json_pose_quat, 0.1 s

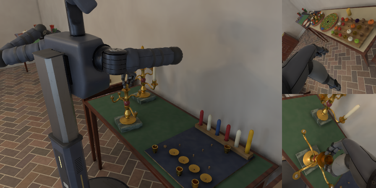R 346 3 290, -25 -1 -97, 96 10 -25, 24, tips 10 27 124, 24 65 125, 6 67 125, -10 43 56, -22 42 51. L 200 580 423, 0 0 -100, -62 -78 0, 96, tips 15 12 123, 21 -106 124, 4 -106 125, -13 -107 122, -28 -104 102. Camera -570 -929 889, 67 59 -45, 65 -76 -3
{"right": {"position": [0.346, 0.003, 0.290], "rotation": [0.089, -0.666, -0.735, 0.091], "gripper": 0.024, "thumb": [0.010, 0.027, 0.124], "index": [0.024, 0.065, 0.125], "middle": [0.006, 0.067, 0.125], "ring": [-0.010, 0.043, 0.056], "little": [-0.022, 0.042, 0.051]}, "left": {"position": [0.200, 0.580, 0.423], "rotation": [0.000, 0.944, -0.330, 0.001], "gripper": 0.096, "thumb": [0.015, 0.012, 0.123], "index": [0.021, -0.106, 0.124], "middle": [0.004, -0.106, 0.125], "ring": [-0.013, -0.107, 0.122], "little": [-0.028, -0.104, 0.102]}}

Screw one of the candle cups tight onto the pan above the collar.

{"right": {"position": [0.346, 0.002, 0.290], "rotation": [0.090, -0.667, -0.733, 0.097], "gripper": 0.009, "thumb": [0.019, 0.048, 0.117], "index": [0.022, 0.057, 0.122], "middle": [0.006, 0.057, 0.121], "little": [-0.021, 0.041, 0.052]}, "left": {"position": [0.200, 0.579, 0.423]}}
